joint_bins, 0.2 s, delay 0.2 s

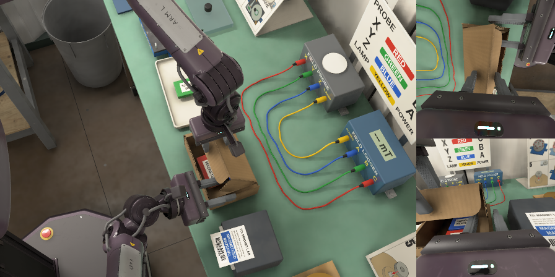R joints 44 13 -125 70 68 -51 65, 521 -17 85, 96 11 -27, 10 -99 -2, 34. L joints 88 15 -118 76 -62 5 70, 518 80 137, 0 0 -100, -99 -12 0, 41. Torso joints 931. Base. Camera 385 -351 1142, 11 40 -91, 97 -24 1

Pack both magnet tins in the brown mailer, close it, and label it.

116 147 134 157 147 149 73 79 127 134 124 151 139 93 143 93 128 128 128 128
